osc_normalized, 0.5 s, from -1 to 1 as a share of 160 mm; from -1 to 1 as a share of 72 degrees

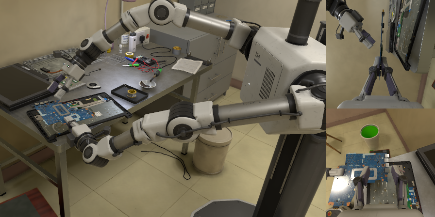R 833 -251 905, 62 38 -69, 49 -87 -4, 57. L 772 -120 856, 48 -88 2, 1 -2 -100, 3. Camera 642 886 1511, -18 -85 -50, -98 15 10

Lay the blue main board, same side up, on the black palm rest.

[-0.002, 0.004, -0.007, 0.000, 0.000, 0.000, -0.19, 0.000, 0.000, 0.000, 0.000, 0.000, 0.000, 0.99]
